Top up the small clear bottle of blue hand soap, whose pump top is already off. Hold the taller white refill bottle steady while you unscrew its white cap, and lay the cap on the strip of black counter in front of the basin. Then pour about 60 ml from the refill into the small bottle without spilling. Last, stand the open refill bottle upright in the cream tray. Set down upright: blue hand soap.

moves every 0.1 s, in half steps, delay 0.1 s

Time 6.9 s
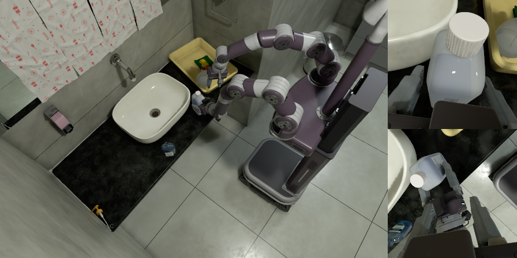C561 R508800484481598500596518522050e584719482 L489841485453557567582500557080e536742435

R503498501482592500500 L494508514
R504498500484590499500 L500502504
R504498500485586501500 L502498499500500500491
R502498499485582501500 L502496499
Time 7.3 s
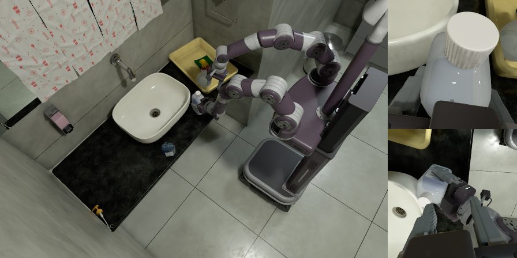C561 R508800484481598500583516447050e584718482 L487844488453557567582500558062e535746437

R502498499487576500500 L503486501500500500491
R503498501487570500500 L503476501
R504496500489560501500 L503468501
R504496500491550500500 L503470501
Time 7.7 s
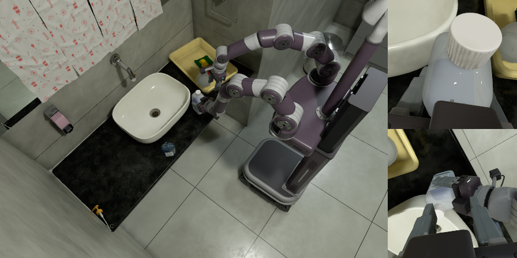C561 R508800484481598500542508410050e584718482 L487842488453558567582500558061e535744437

R504498500496530500500 L503478501501500502491
hold
hold
hold
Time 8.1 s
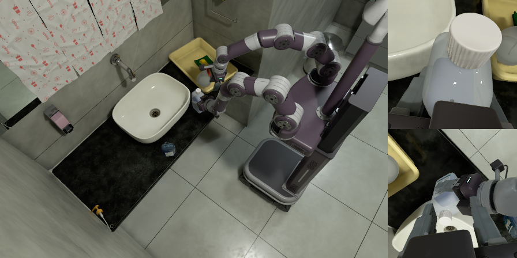C561 R508800484481598501525506403050e584718482 L487839488453557567582500558061e536741436

hold
hold
L504494500
R504496498
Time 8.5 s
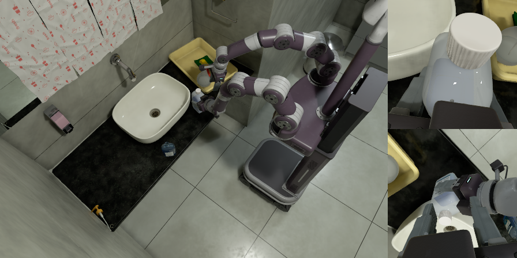C561 R508800484481598501526506403050e584718482 L487839488453557567582500558061e536741436

L504494500
hold
hold
hold
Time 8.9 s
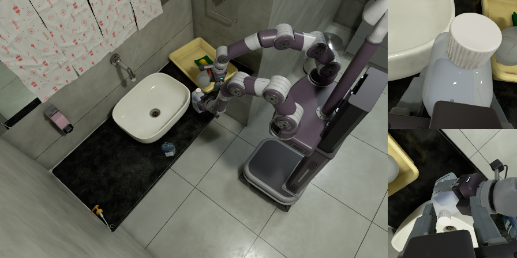C561 R508800484481598501526506404050e584718482 L487838488453557567582500558061e536740436

L516496496499502507500
R503500501 L533496495500502513500
R496514502 L549496491500502518500
R490528503 L556494492500502522500
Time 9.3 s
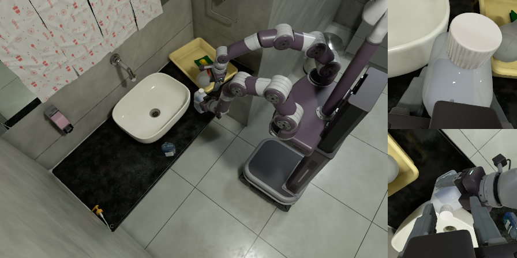C561 R508800484481598501526506404050e584718482 L490838487451555567582504557061e538741436

R487534502 L548496494501502520500
R487530502 L534498496502502513500
R491516500 L519498497501502506500
R500504500
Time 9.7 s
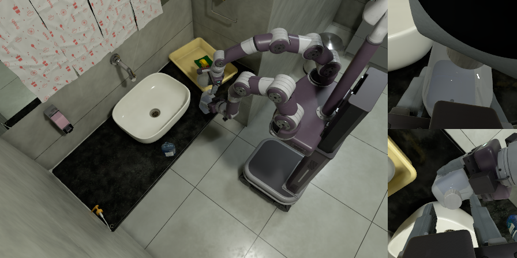C561 R505807485481598501526506404050e581724482 L499838485445548568582515556061e543742438

L504496500
hold
hold
hold
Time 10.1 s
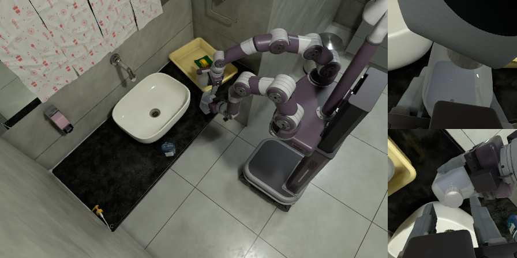C561 R505807485481598501526506404050e580724482 L500838485445548568582515556061e543742438

R502512499
R502524499498498501497
R504530498
R502528499500500500497
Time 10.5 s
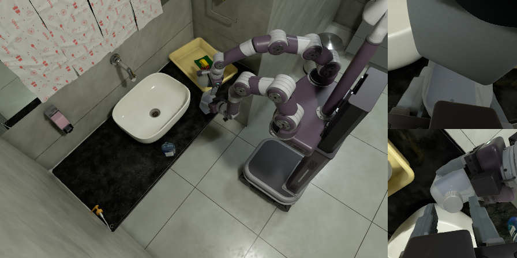C561 R505810484481598500526505404047e580726482 L500838485445548568582515556061e543742438

R502524499
R500518500501500502494
hold
R502502499500500500494
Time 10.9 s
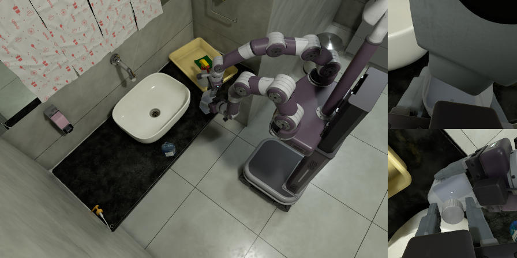C561 R504816484481598500526506404038e578729482 L500838485445548568582515556061e543742438

hold
R504498500500500500494
hold
R504498500500500500494
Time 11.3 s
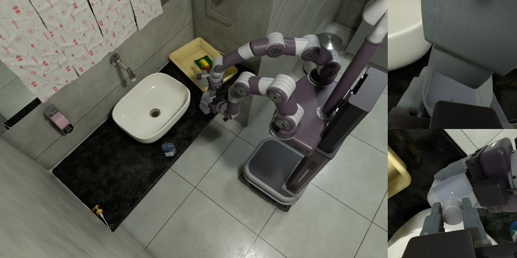C561 R504817484481598500526506404029e578729482 L500838485445548568582515556061e543742438

hold
R503496501500492500500
R503496501507456501500
R504496500516414501500
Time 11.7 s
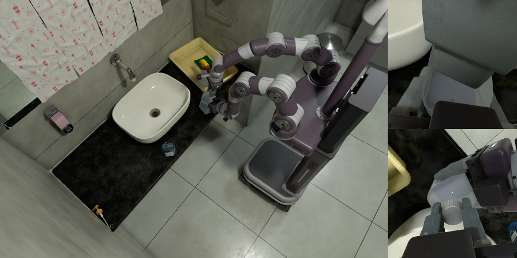C561 R504816484481598500531506405028e578729482 L500838485444548567581516557061e543742438

R504496500521392501500
R504496500521388501500
R502496499521390501500
R504496498518392500500
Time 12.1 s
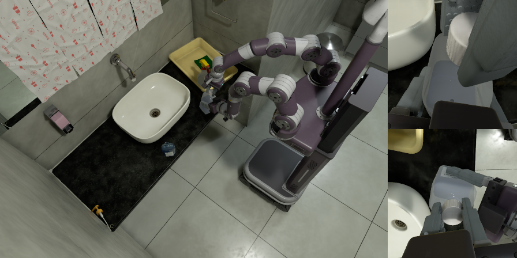C561 R504816484481598501588518456028e578729482 L500838485444548568582516556061e543742438

R504496500518392500500
R504496500518392500500
R504496500518392500500
R504496500520392499500
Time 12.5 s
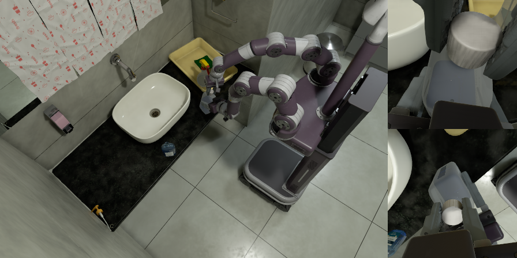C561 R504816484480598501592518534028e578729482 L500838485444548568582516556061e543742438

R504496500519390497500
R504498498519390497500
R504498500520392499500
R506496499520392499500
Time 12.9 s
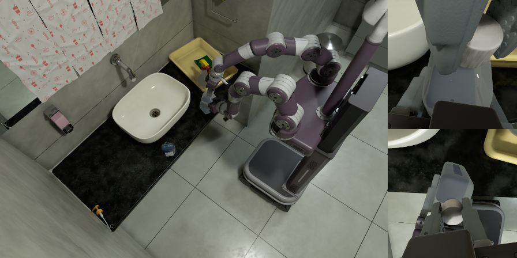C561 R504816484481598501538507592028e578729482 L500838485445548568582515556061e543742438

R506496499520392499500
R504496500519392497500
R504496500519392497500
R504496500520392499500
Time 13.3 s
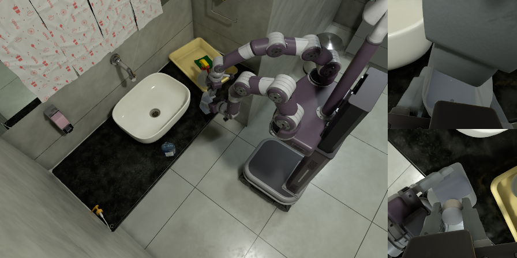C561 R504816484481598501460491591028e578729482 L500838485445548568582515556061e543742438

R506498499520392499500
R506496499520390499500
R504496500521390498500
R504496500521392498500
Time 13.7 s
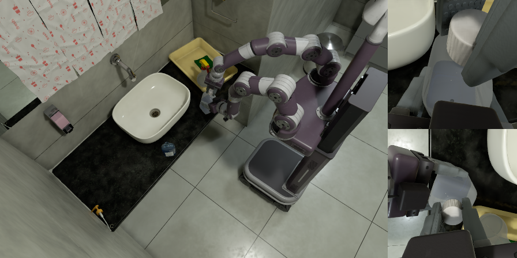C561 R504816484480598501407481532028e578729482 L500838485445548568582515556061e543742438

R504498500520392499500
R505498502520392499500
R505496502521392498500
R504496500521392498500
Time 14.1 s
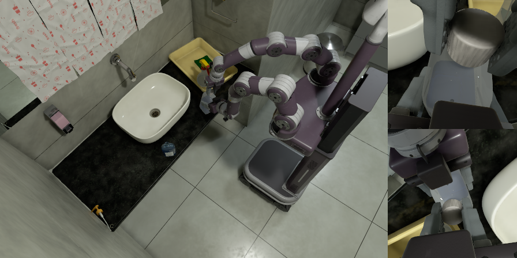C561 R504816484480598500409482462028e578729482 L500838485445548568582515556061e543742438

R504496500521392498500
R504498500520400499500
R505498502511436499500
R505498502504476500500
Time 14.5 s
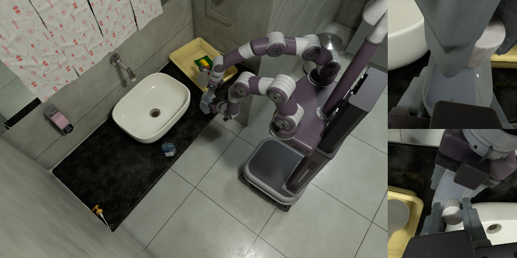C561 R504816484480598500469494405028e578729482 L500838485445548568582515556061e543742438

hold
hold
R504498500501500497512
hold
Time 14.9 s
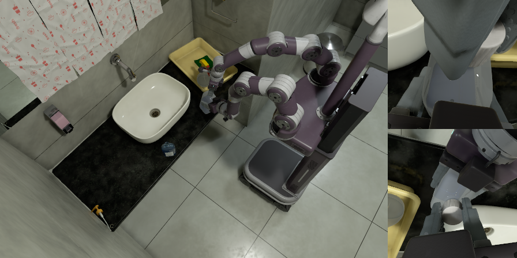C561 R504816484480598500473495404028e579728482 L500838485445548568582515556061e543742438

R503496501
hold
R502498499498508501500
R502498499492542502500
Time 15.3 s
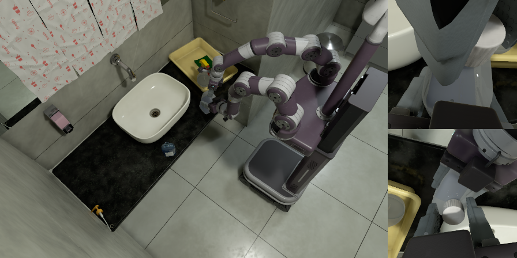C561 R504815484481598500473495404040e578729482 L500838485445548568582515556061e543742438

R504498500485580501500
R504496500482598500500
R503496501481602498500
R503498501481602498500
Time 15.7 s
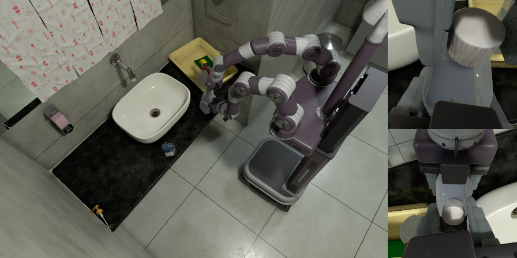C561 R504815484481598501425485436040e578728482 L500838485445548568582515556061e543742438

R503498501482600500500
R504498500482600500500
R504498500480602501500
R503498501480602501500
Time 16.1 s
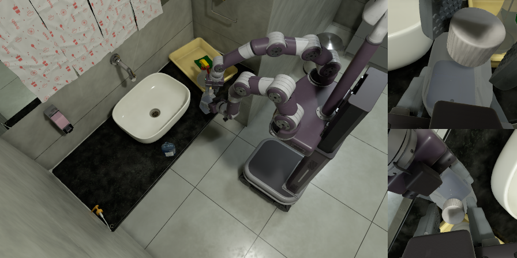C561 R504815484481598501402481507040e578729482 L500838485445548568582515556061e543742438

R503498501481600498500
R502498499481600498500
R504498498482600500500
R504498500482602500500
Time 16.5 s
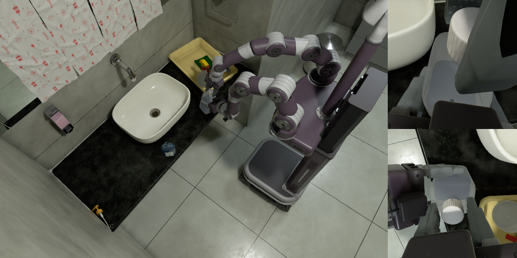C561 R504816484481598501434487574040e578729482 L500838485445548568582515556061e543742438

R504498500480602501500
R503498501480602501500
R503498501479600499500
R503496501479600499500
